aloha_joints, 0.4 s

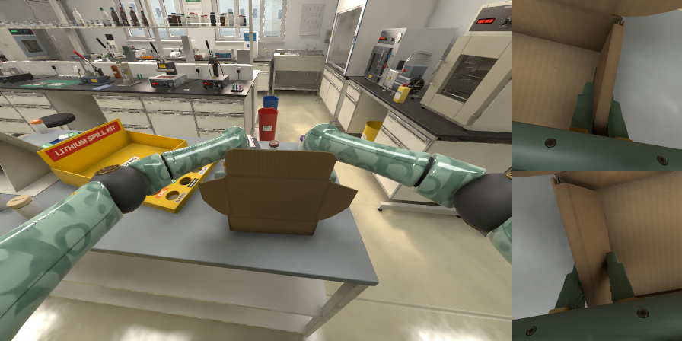R joints 95 23 -88 79 128 -113 -90, 542 -110 890, -14 0 -99, -6 100 1, 24. L joints 87 15 -80 61 153 -141 -75, 510 111 875, -51 -2 -86, -4 100 0, 9. Torso joints 259. Base. Head 6 39. Camera 185 9 1304, 77 8 -63, 11 -99 0
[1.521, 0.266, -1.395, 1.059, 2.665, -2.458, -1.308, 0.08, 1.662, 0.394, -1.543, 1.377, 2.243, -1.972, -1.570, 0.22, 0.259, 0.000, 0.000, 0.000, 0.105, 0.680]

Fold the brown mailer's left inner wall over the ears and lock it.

[1.523, 0.253, -1.401, 1.031, 2.697, -2.469, -1.315, 0.06, 1.662, 0.408, -1.545, 1.385, 2.246, -1.982, -1.579, 0.12, 0.258, 0.000, 0.000, 0.000, 0.103, 0.680]
